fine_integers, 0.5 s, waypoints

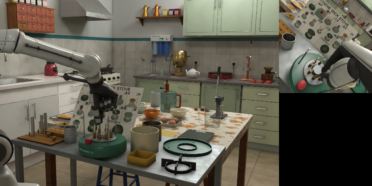R 423 -288 161, 3 -1 -100, 98 -20 3, 0, tips 22 55 176, 23 77 178, 9 64 89, -15 61 79, -31 59 72. Base. Camera -844 -562 483, 99 8 -15, 8 -100 1
42288,-28836,16119,24107,19703,312,0,2227,5457,17596,2304,7730,17816,907,6368,8890,-1469,6067,7932,-3106,5931,7229,0,0,0

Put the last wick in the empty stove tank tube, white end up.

42181,-28897,15157,24079,19728,317,0,2323,6505,17297,2504,6673,17424,897,6316,8960,-1426,6054,7925,-3023,5900,7293,0,5,0
